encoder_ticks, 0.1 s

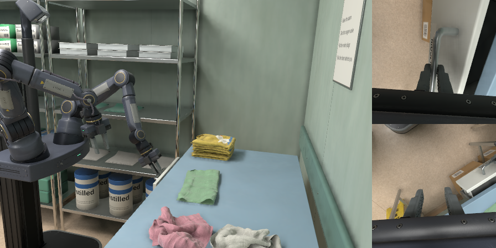R joints 29 25 48 110 -38 54 -117, 440 -152 987, 14 17 -98, 42 88 21, 39. L joints -5 59 -2 99 56 -21 29, 590 146 776, 55 1 -84, 84 1 55, 12. Torso joints 512. Base. Camera 1107 -1254 1409, -26 94 -24, 96 27 3
2373,2328,2596,3298,1614,2667,720,39,1997,2714,2021,3179,2688,1811,2374,12,512,0,0,2048

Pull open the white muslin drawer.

2373,2328,2595,3299,1613,2666,721,39,2022,2695,2053,3239,2629,1772,2413,0,513,0,0,2048
